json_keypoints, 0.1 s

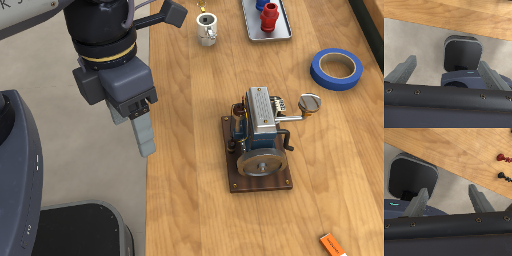R 402 -45 239, 2 -22 -98, 46 -86 21, 71. L 398 215 346, 0 0 -100, 0 -100 0, 110. Camera 462 -334 652, 4 56 -83, 99 -14 -4
{"right": {"points": [398.9, -18.1, 356.2, 380.7, -5.1, 229.8, 422.7, -84.0, 248.6]}, "left": {"points": [398.5, 215.0, 466.0, 398.4, 149.8, 346.1, 398.5, 279.8, 345.8]}}

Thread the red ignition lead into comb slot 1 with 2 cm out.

{"right": {"points": [409.3, 13.5, 340.3, 391.5, 2.5, 215.3, 445.3, -53.6, 239.0]}, "left": {"points": [388.8, 246.5, 466.3, 388.7, 181.5, 346.3, 388.7, 311.5, 346.3]}}
